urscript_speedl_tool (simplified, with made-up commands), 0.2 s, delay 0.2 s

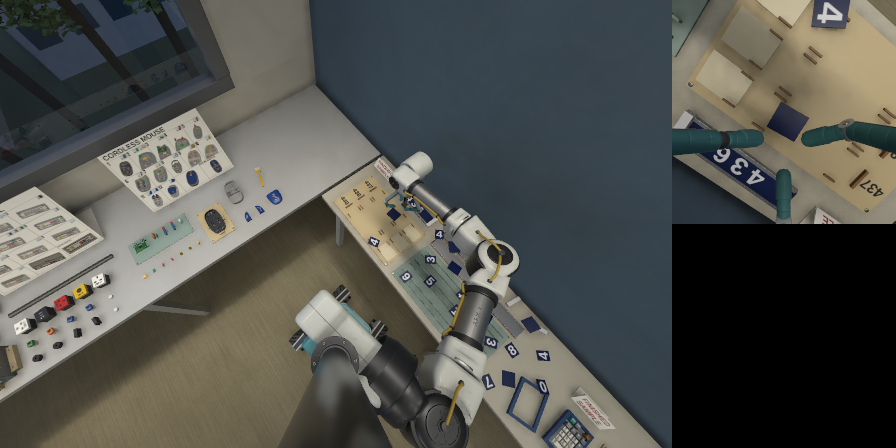R 266 1041 484, 1 100 -2, -69 2 72, 39, tips 0 -28 180, 22 13 181, -22 12 182. Base. Camera 1144, 0 93 36, 100 0 0

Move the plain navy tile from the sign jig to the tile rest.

speedl(in_tool([-0.002, 0.001, 0.033, 0.03, 0.01, 0.00]), a=5)
rq_move(182)
set_thumb([0.000, -0.041, 0.015])
set_index([0.044, 0.025, 0.006])
set_middle([-0.046, 0.027, 0.009])
set_base([0.000, 0.000, 0.00])
